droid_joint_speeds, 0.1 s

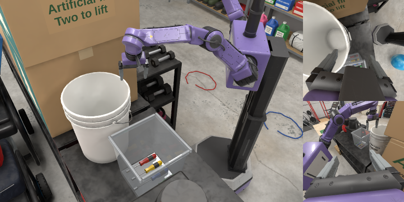R joints 146 47 63 88 28 -86 139, 440 -80 1459, -14 90 -41, 98 19 8, 94. L joints 141 9 -33 47 65 -117 -60, 578 430 1315, 9 -17 -98, -94 -34 -3, 94. Torso joints 841. Camera 331 1334 2045, 13 -71 -69, -98 -18 0

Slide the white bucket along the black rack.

[0.00, -0.01, 0.00, -0.01, 0.00, 0.00, 0.00, 0.00, 0.05, 0.22, 0.68, -0.19, -0.68, 0.46, 0.86, 0.00, -0.001]
